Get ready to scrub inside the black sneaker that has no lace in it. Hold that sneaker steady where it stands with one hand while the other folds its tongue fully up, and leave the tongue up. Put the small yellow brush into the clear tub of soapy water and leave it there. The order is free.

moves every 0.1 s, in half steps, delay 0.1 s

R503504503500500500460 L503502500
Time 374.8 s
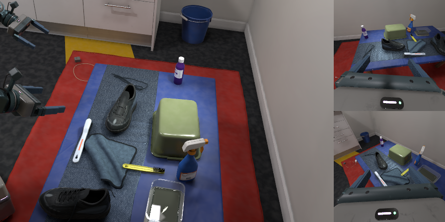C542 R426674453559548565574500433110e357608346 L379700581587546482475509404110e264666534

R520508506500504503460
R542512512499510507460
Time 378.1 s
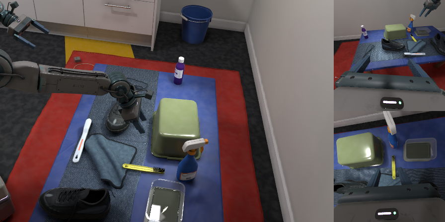C542 R499714470543590507495510401050e395638439 L379700581587546482475509404110e264667533

Re487546479 Le492532500
Re487548479 Le493536499
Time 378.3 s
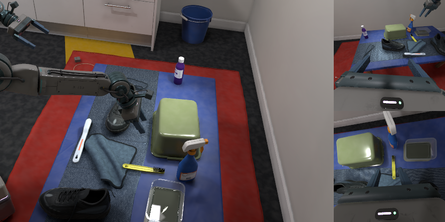C542 R499714470543590507495510401050e395641437 L379700581587546482475509404110e264670533

Re489550477 Le494540500
Re489552477 Le494542500
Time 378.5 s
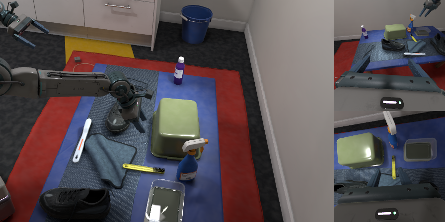C542 R499714470543590507495510401050e395644436 L379700581587546482475509404110e264672533

Re490554476 Le496544501
R504504499e492556477 Le496548501
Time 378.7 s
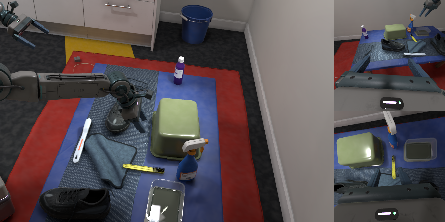C542 R499714470543590507495510401050e394648435 L379700581587546482475509404110e264675533

Re493558476 Le497550503
Re495558477 Le499554504
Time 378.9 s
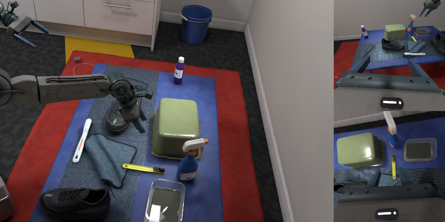C542 R499714470543590507495510401050e394652434 L379700581587546482475509404110e264679533

Re496558479 Le499554504
Re497558480 Le500554506
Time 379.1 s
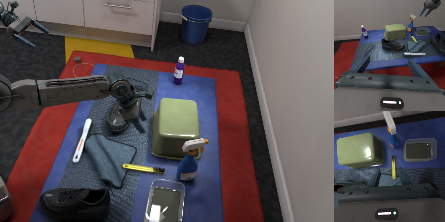C542 R499714470543590507495510401050e394656432 L379700581587546482475509404110e264683533

Re499556482 Le501554507
Re500554483 Le501554507
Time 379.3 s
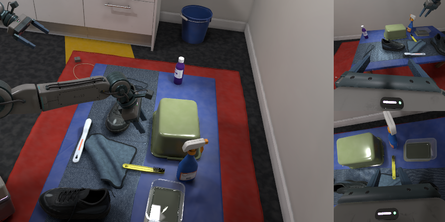C542 R499714470543590507495510401050e394661431 L379700581587546482475509404110e265688533

Re502554484 Le503554509
Re503552486 Le504554510
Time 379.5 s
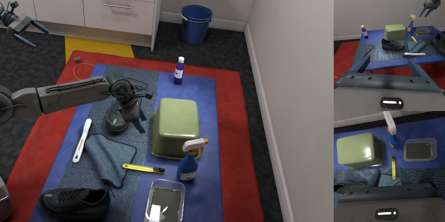C542 R499714470543590507495510401050e394665430 L379700581587546482475509404110e266692533

Re503552486 Le504554510
Re504550487 Le506554511
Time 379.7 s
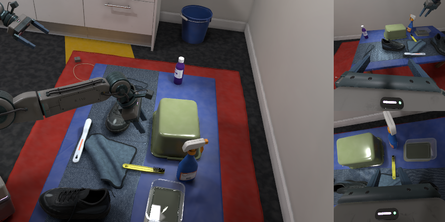C542 R499714470543590507495510401050e395669429 L379700581587546482475509404110e266696534

Re506550489 Le507554513
Re506550489 Le508554514
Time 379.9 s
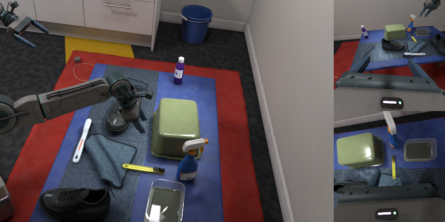C542 R499714470543590507495510401050e395672428 L379700581587546482475509404110e268700534

Re507550490 Le508554514
Re509548492 Le510554516
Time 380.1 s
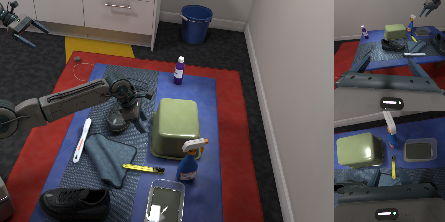C542 R499714470543590507495510401050e396676427 L379700581587546482475509404110e269704535

Re509548492 Le511552517
Re510546493 Le511552517
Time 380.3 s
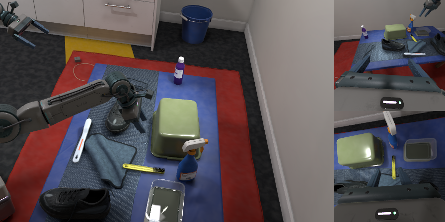C542 R499714470543590507495510401050e397680427 L379700581587546482475509404110e270709536

Re509546494 Le513550518
Re510544496 Le513550518
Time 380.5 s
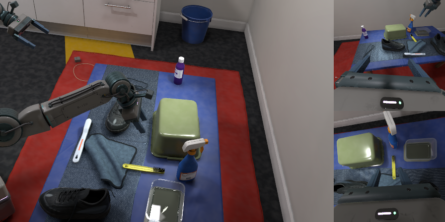C542 R499714470543590507495510401050e398684426 L379700581587546482475509404110e272713537

Re510544496 Le514548520
Re511542497 Le514548520
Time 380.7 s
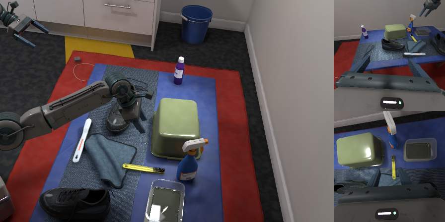C542 R499714470543590507495510401050e399687426 L379700581587546482475509404110e273717538

Re511542497 Le515548521
Re510538499 Le514544520
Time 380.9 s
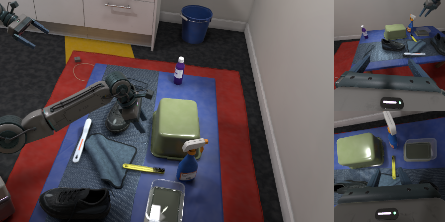C542 R499714470543590507495510401050e400690426 L379700581587546482475509404110e275720539

Re508534500 Le513538518
R503504500e508528500 Le508530517
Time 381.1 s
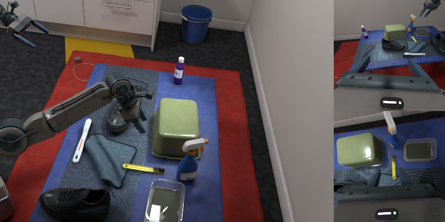C542 R499714470543590507495510401050e401693426 L379700581587546482475509404110e277724540

Re506524500 Le507526516
Re506520500 L501504499e504522513
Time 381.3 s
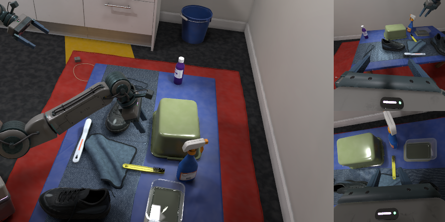C542 R499714470543590507495510401050e402696426 L379700581587546482475509404110e278727541

R503506500e503518500 Le501520513
Re503514500
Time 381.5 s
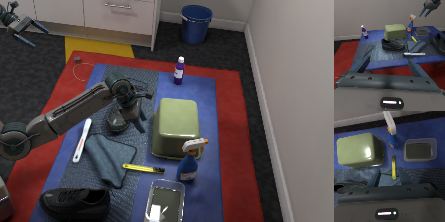C542 R499714470543590507495510401050e402697426 L379700581587546482475509404110e279728542

L503504500
hold
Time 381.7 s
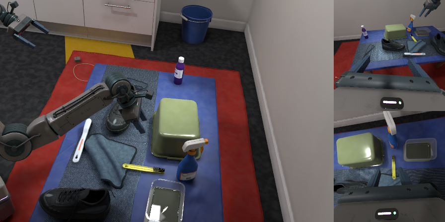C542 R499714470543590507495510401050e403698426 L379700581587546482475509404110e280730542

hold
hold
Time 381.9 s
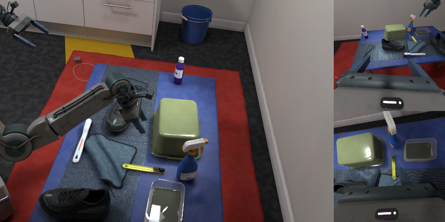C542 R499714470543590507495510401050e403699426 L379700581587546482475509404110e280730543

R503508500e500508500 L503506500e496508507
R503516500e500516500 L503514500e496516507
R503528500e500528500 L503526500e496528507
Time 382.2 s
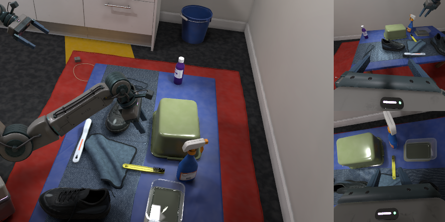C542 R499714470543590507495510401050e403699426 L379700581587546482475509404110e280730543

R503540500e499540499 L503540500e493540507
R503554500e499550499 L501552499e491550506
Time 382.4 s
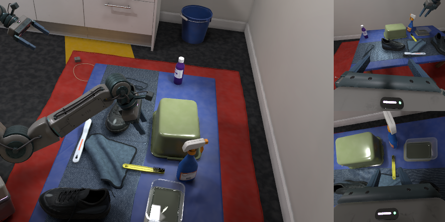C542 R499716470543590507495510401050e403700426 L379702581587546482475509404110e281732543

R503566500e496558499 L501564499e489558503
R503574500e494562497 L501572499e486562500
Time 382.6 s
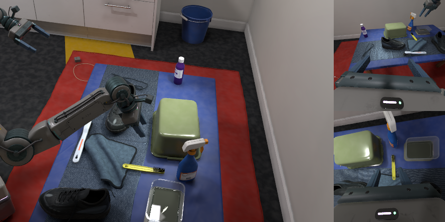C542 R499720470543590507495510401050e403704426 L379706581587546482475509404110e281735543

R501572501e496562499 L503570500e487560501
R500566500e496560499 L503564500e490558504
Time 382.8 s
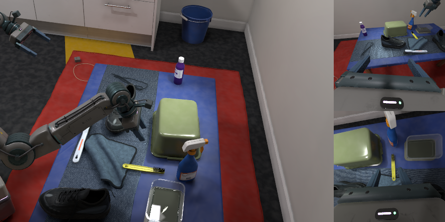C542 R499726470543590507495510401050e403709426 L379712581587546482475509404110e280740542

R501558499e499556499 L503556500e493556507
R501558499e499556499 L503556500e493556507
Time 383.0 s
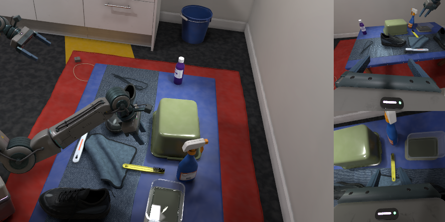C542 R499731470543590507495510401050e403714426 L379717581587546482475509404110e280745542

R503556500e500556500 L503554500e494556506
R503558500e500556500 L503558500e494556506
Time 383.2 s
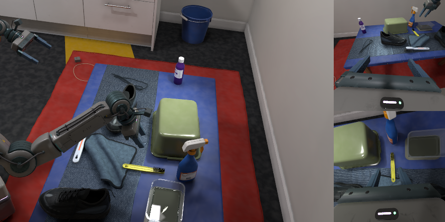C542 R499735470543590507495510401050e403718426 L379721581587546482475509404110e280749542

R503560500e500556500 L503558500e493558504
R503560500e499558499 L501560499e491558506
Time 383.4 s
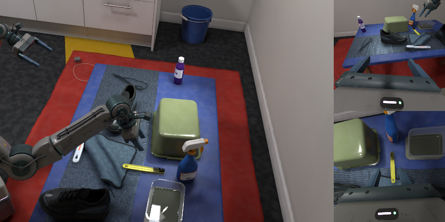C542 R499740470543590507495510401050e403723426 L379725581587546482475509404110e280754542

R503562500e499558499 L501560499e491558506
R503560500e499558499 L501558499e491558506
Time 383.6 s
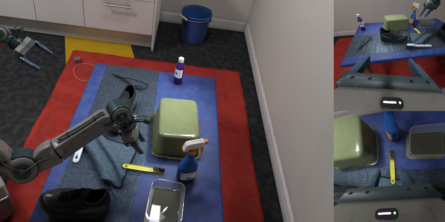C542 R499744470543590507495510401050e403727426 L379730581587546482475509404110e280758542

R501558501e500556500 L501556501e494556506
R500558500e499556499 L501556501e494556506
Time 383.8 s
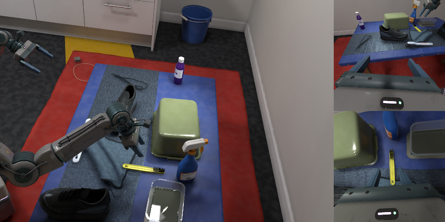C542 R499749470543590507495510401050e403732426 L379735581587546482475509404110e280763542

R500558500e499556499 L503556500e494556506
R501558499e499556499 L503556500e494556506
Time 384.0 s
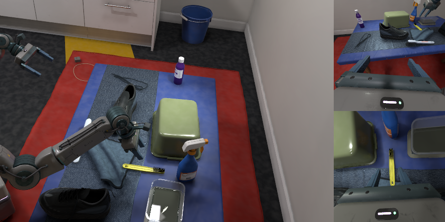C542 R499753470543590507495510401050e403736426 L379739581587546482475509404110e280767542

R503558500e500556500 L501558499e494556506
R503554500e501554501 L501552499e496556507
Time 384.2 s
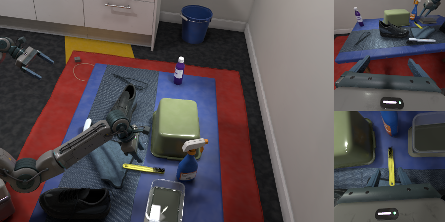C542 R499758470543590507495510401050e402740426 L379743581587546482475509404110e280772542

R503544500e503550500 L501544499e500552508
R503532500e503536500 L503530500e500538508
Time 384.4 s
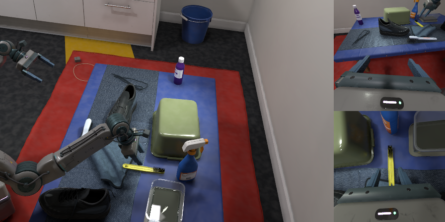C542 R499762470543590507495510401050e403745426 L379747581587546482475509404110e280776542

hold
hold
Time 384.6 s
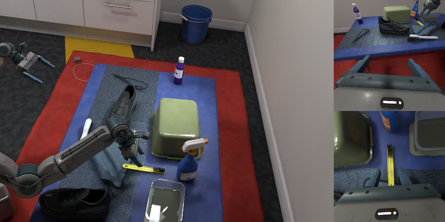C542 R499764470543590507495510401050e403748426 L380750581587546482475509404110e280780543

hold
hold
R504524501
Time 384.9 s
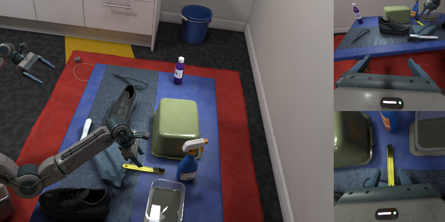C542 R500764470543590507495510401050e403749426 L380750581587546482475509404110e281781543

R508540500
R511556500500498500500
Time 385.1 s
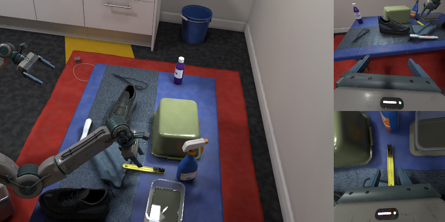C542 R500764470543590507495510401050e403749426 L380750581587546482475509404110e281781543

R514560500
R513556502
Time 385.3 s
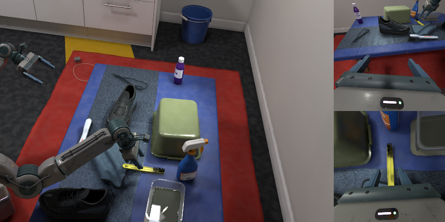C542 R500768470543590507495510401050e402750427 L380750581587546482475509404110e281781543

R510548501
R508544500
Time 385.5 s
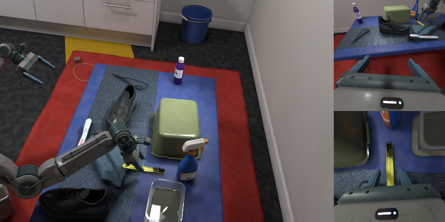C542 R501773470543590507496510401050e402751427 L380750581587546482475509404110e281781543

R508538500
R507528501
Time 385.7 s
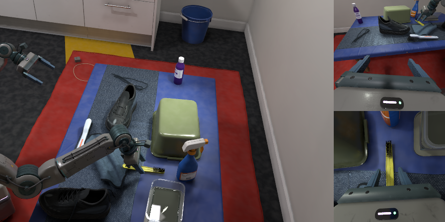C542 R502776470543590507496510401050e401752427 L380750581587546482475509404110e281781543

R504518501
hold
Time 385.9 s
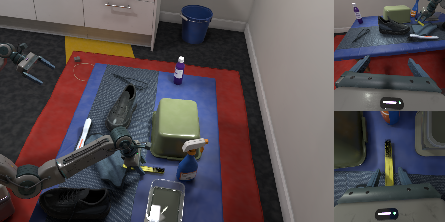C542 R503779471543590507496510401050e401752428 L380750581587546482475509404110e281781543

R503508500499500501460
R503508500499500501460
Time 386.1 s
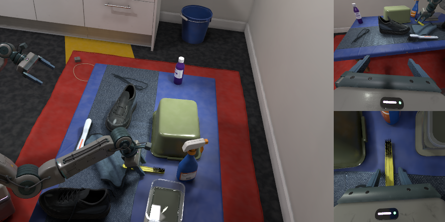C542 R503779471543590507496510401050e401752428 L379750581587546482475509404110e281781543

R503506500500500500460
hold
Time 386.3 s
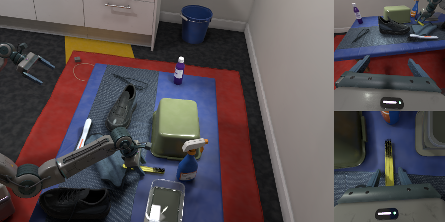C542 R503779471543590507496509401050e401752429 L379750581587546482475509404110e281781543

R501506501501500501466
hold
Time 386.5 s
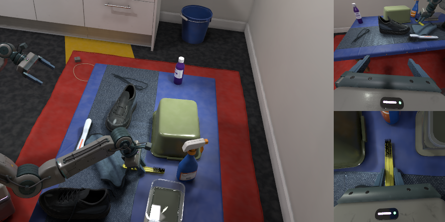C542 R503779470543590507496510401023e401752428 L380750581587546482475509404110e281781543

hold
R501504499500500500500
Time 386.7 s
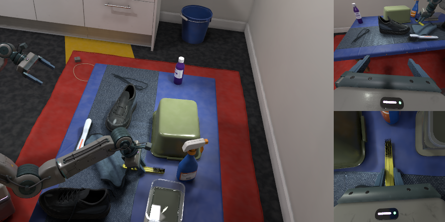C542 R503779471543590507496510401023e401752428 L380750581587546482475509404110e281781543

hold
R501504499
hold
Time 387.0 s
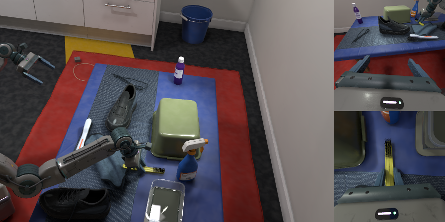C542 R503779471543590507496510401023e401752428 L380750581587546482475509404110e281781543

hold
hold
hold
R503508500
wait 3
R504486499501502501500
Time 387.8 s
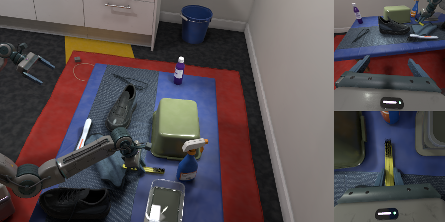C542 R503779470543590507496510401023e401752428 L379750581587546482475509404110e281781543

R504460499503506500500
R506432494507516501500
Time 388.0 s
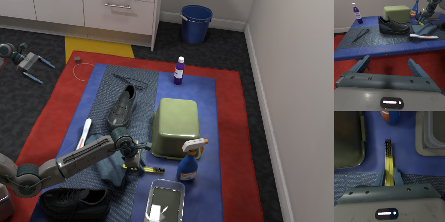C542 R503778470543590507495510401023e401752428 L380750581587546482475509404110e281781543

R506416492508528503500
R507414487513538504500 L500502500
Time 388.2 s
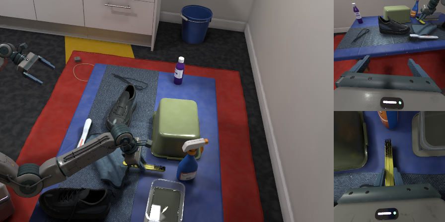C542 R503772470543590507491512401023e402750428 L380750581587546482475509404110e281781543

R510418485514544506500
R512426477514544506500
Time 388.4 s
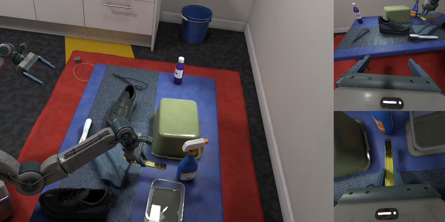C542 R503765469543590505480515403023e404748429 L379750581587546482475509404110e281781543

R514438469514544506500
R519450459514544506500
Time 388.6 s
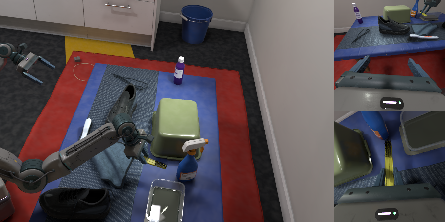C542 R504758467542591504468518407023e406745429 L379750581587546482475509404110e280781543

R526462449514544506500
R532474435514544506500
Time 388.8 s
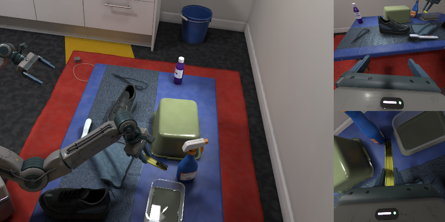C542 R506754464541591502457522413023e408742429 L379750581587546482475509404110e280781543

R536484425513544504500
R539496417514544503500
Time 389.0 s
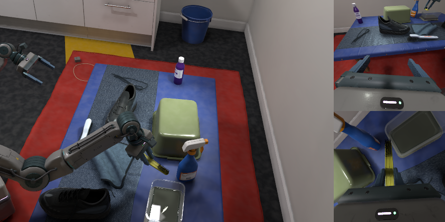C542 R508752459539592501446524419023e410739427 L379750581587546482475509404110e280781543

R543502413514546503500
R545506411516546504500
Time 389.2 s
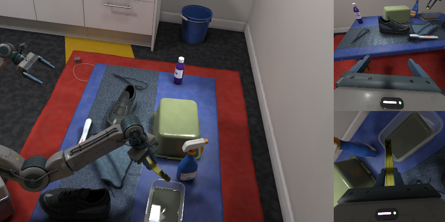C542 R511751452539592500436526428023e412736425 L379750581587546482475509404110e280781543

R543508410514544506500
R543510413514544506500
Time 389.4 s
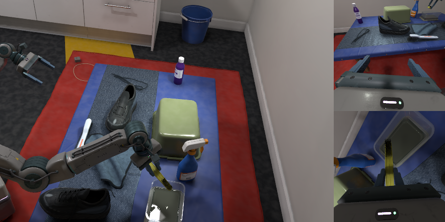C542 R515752445537593499427528438023e413733423 L379750581587546482475509404110e280781543

R539510417513542504500
R533508431511534503500
